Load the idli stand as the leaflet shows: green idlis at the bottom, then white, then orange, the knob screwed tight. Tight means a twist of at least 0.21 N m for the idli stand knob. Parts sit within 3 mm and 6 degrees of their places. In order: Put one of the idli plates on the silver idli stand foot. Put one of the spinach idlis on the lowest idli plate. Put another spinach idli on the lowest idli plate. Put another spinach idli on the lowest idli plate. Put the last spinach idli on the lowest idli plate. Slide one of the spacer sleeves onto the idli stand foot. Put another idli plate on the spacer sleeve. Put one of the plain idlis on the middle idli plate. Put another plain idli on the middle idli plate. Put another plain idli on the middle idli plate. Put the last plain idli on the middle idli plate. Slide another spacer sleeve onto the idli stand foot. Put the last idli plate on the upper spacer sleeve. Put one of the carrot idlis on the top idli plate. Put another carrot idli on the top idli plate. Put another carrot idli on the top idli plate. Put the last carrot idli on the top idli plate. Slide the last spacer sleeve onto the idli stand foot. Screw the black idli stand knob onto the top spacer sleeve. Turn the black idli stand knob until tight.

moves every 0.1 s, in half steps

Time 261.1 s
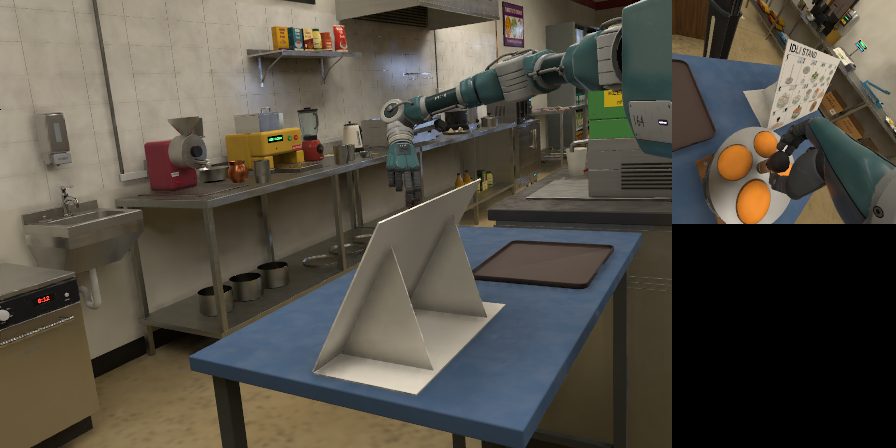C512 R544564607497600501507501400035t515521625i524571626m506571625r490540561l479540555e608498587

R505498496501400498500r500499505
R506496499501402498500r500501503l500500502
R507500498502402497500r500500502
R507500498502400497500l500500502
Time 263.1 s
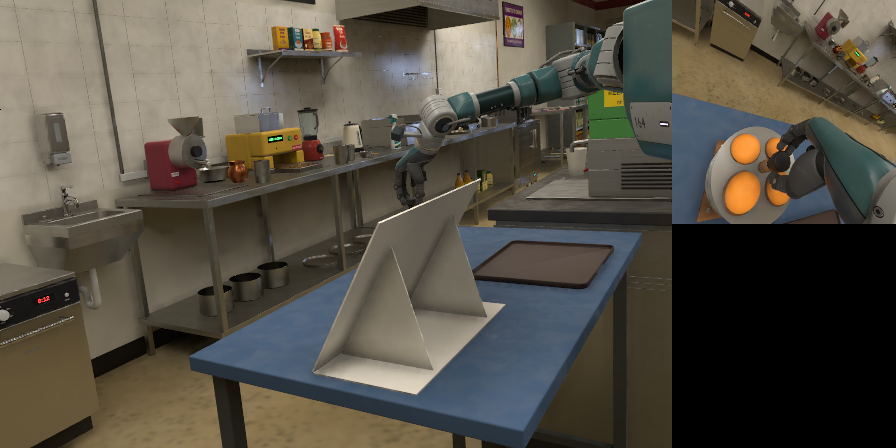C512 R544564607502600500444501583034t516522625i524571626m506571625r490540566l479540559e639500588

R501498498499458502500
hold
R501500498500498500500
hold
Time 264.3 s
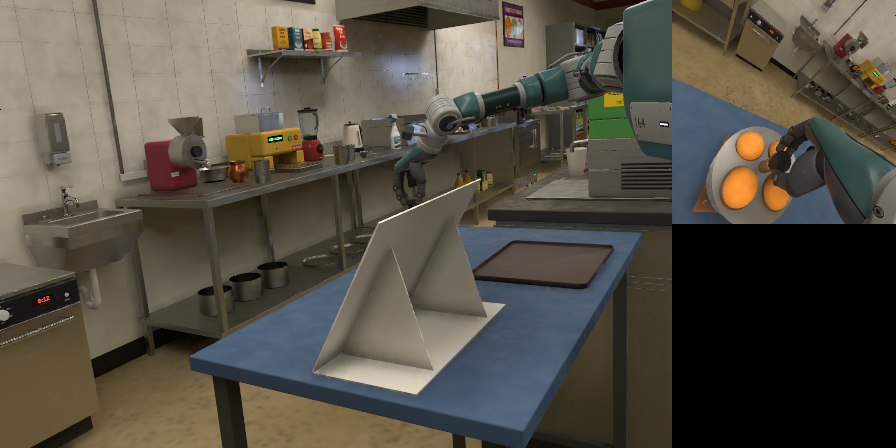C512 R544564607502600500434502575024t515527624i524566625m506566624r490540563l479540557e643501588

R500498500500506503500t503529490i498485496m500488496r500500497
R500496500502514501500l501501498
R500498500500534500500r500500497l501501498
R500498500500556500500t503529489i498486495l500501498
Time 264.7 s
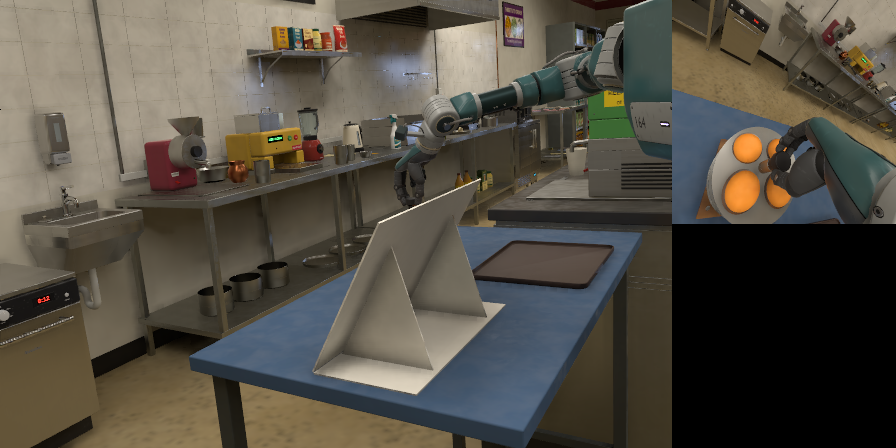C512 R544564607502600499449501586023t515527624i524565625m506566625r490540560l479541554e640501588

R503498500500574500500r500501497l500500498
R503498500500586500500
R503498500501592498500r500501498l500501498
R503498500501592498500e411474495
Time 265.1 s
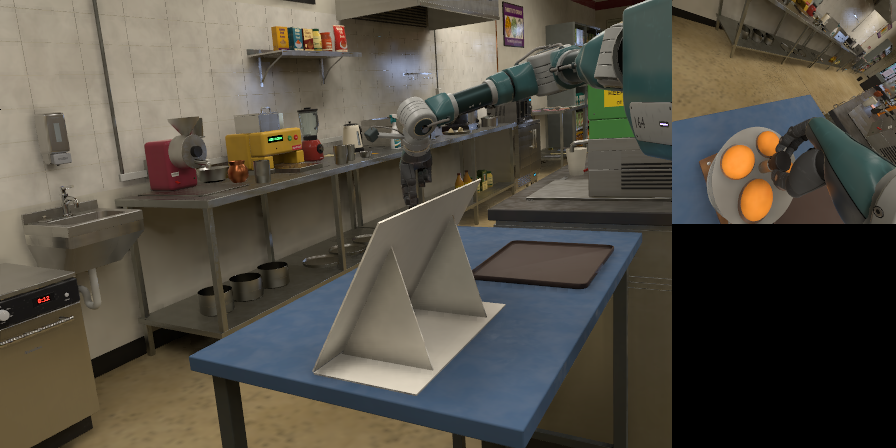C512 R544564607501600498509502600023t514527624i524565625m506566625r490541558l478541552e625496589

R504498498501592498500
R504498498501592498500r500501499l500500499e415478485
R504498498500592500500
R504498498500592500500
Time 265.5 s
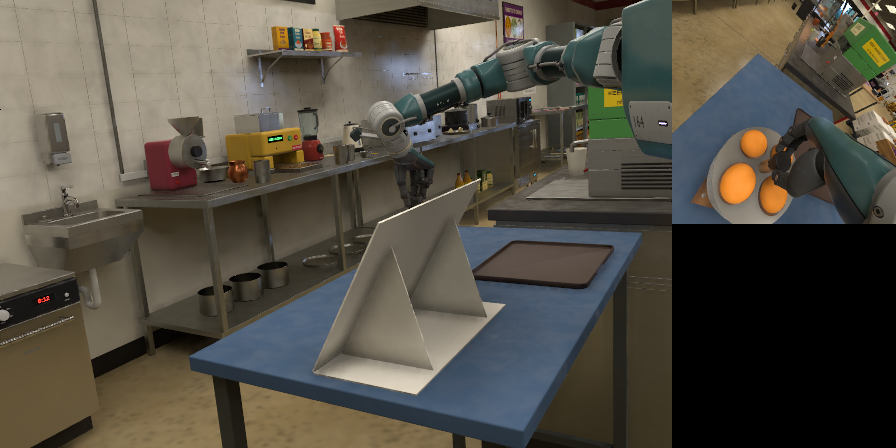C512 R544564607499600498564502577023t514527624i524565625m506566625r490542557l478542551e608492587

R505498496498592499500
R505498496498592499500e440498479
R505498496501590498500
R504498495501590498500
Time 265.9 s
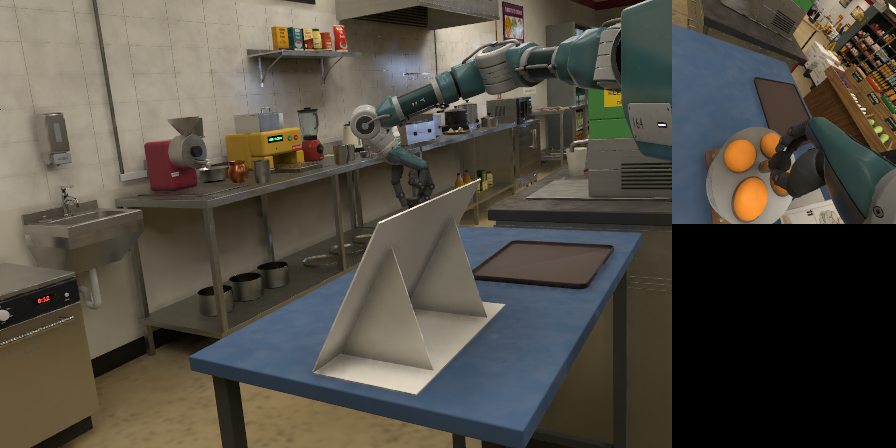C512 R544564607499600498599501510023t514527624i524565625m506566625r490542556l478542551e596492583

R504498495500590500500
R504498495499590502500
R504498495500590500500
R502498494500588500500t505529489i497486495r499501499
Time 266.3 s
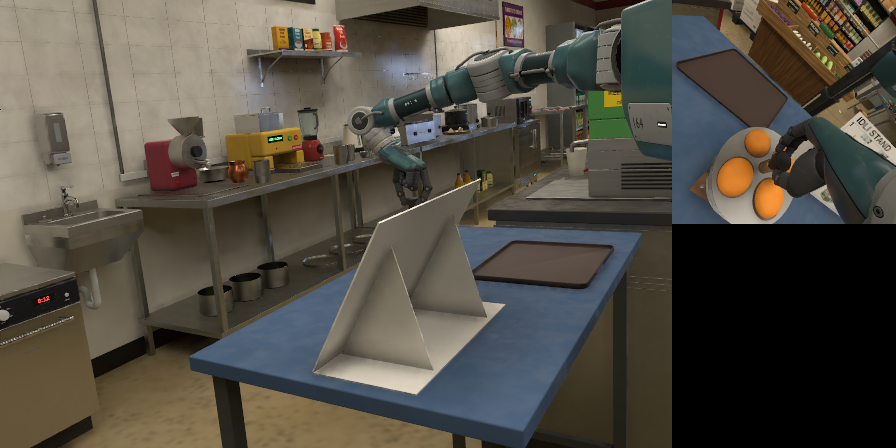C512 R544564607498600499584501445023t513528624i525565625m506566625r490542556l478542551e591495581

R503498492500578500500
R502498494502566501500
R502498494502540501500
R502498494499514502500
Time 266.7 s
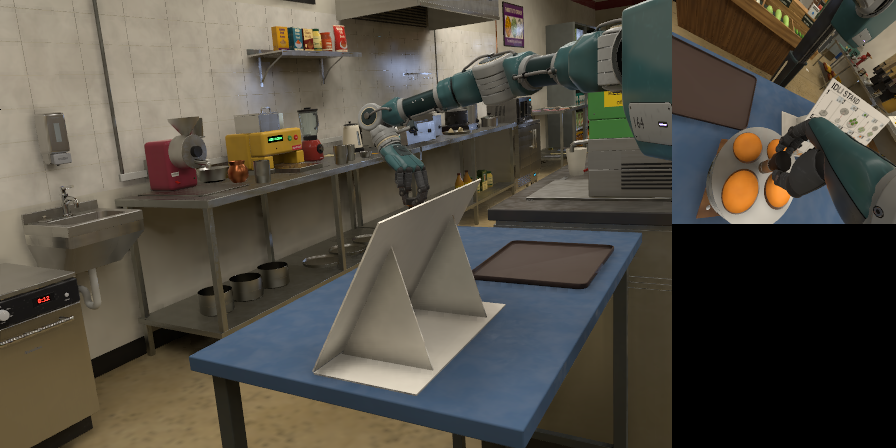C512 R544564607498600500556501417023t513527624i524565625m506566625r489543556l478542551e594497582

hold
R502498494500500500500t507529489
hold
hold
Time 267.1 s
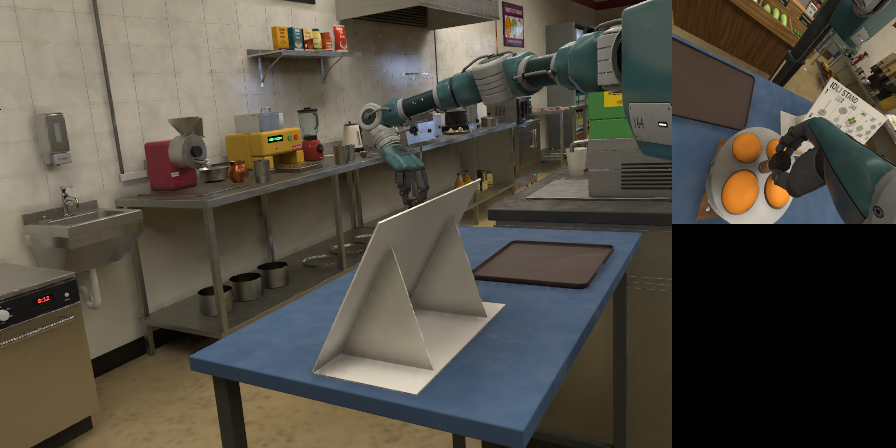C512 R544564607498600500555501417023t514527624i524565625m506566625r489543556l478542551e594498582

R502498494502504501500
R502498494502512501500
R502498494500530500500
R502498494500548500500
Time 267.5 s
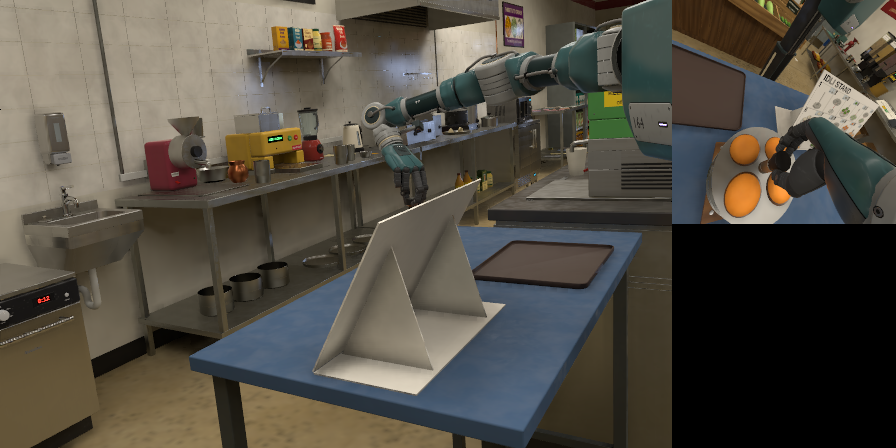C512 R544564607498600500541501409023t514527624i524565625m506566625r489543556l478542551e596498583

R502498494502562501500
R500498493500572503500
R499498494499578502500
R500498497500580500500
